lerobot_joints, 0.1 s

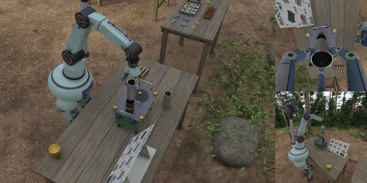R joints 11 12 90 1 71 -153, 466 -86 430, 0 0 -100, -79 62 0, 49, tips 0 -30 145, 30 17 146, -29 17 146. Torso joints 287. Base. Camera 953 -1168 1575, -27 65 -71, 90 42 5
{"j1.pos": 10.6, "j2.pos": 11.8, "j3.pos": 89.9, "j4.pos": 1.1, "j5.pos": 71.4, "j6.pos": -152.6, "grip.pos": 35, "thumb_x.pos": 0.0, "thumb_y.pos": -30.4, "thumb_z.pos": 145.4, "index_x.pos": 29.5, "index_y.pos": 17.3, "index_z.pos": 146.0, "middle_x.pos": -28.9, "middle_y.pos": 17.0, "middle_z.pos": 145.9, "t1.pos": 287.2, "forward.pos": 0.0, "left.pos": 0.0, "turn_left.pos": 0.0}

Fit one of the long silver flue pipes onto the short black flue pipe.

{"j1.pos": 11.5, "j2.pos": 12.5, "j3.pos": 91.6, "j4.pos": 1.1, "j5.pos": 69.2, "j6.pos": -153.6, "grip.pos": 24, "thumb_x.pos": 0.0, "thumb_y.pos": -2.2, "thumb_z.pos": 132.0, "index_x.pos": -7.3, "index_y.pos": -4.5, "index_z.pos": 123.1, "middle_x.pos": 7.7, "middle_y.pos": -4.3, "middle_z.pos": 123.1, "t1.pos": 287.2, "forward.pos": -0.2, "left.pos": 0.0, "turn_left.pos": 0.0}
